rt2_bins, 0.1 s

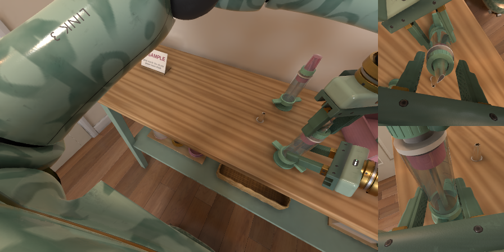R 478 -120 63, 24 89 -38, 97 -26 -1, 41. L 477 -119 162, 0 2 -100, -58 81 1, 46. Base. Head 29 54. Camera 177 35 435, 51 28 -81, 48 -88 0

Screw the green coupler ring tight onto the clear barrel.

0 128 128 128 128 128 128 184 128 128 128 128 127 149 149 128 128 128 128 128
